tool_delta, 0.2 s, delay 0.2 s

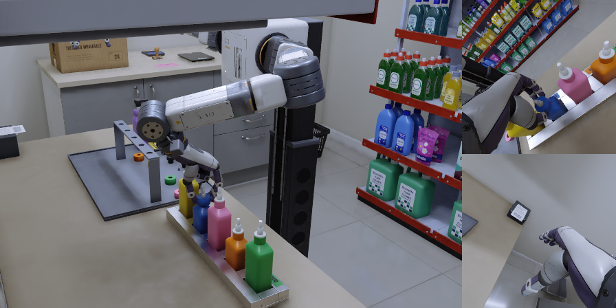R -498 315 1735, 0 100 0, -90 0 -43, 96, tips 15 -12 123, 21 106 124, 4 106 125, -13 107 122, -28 104 102. L -58 528 987, 0 100 0, -92 0 -40, 25, tips 15 -26 124, 25 -67 125, 6 -65 125, -11 -43 56, -22 -42 51. Base. Camera 640, 1 39 92, 100 -1 0

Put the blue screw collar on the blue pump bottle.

R500500500t500500500 L501500500500500450515t500508500i499492500m500491500r500500503l501502502 B500500500
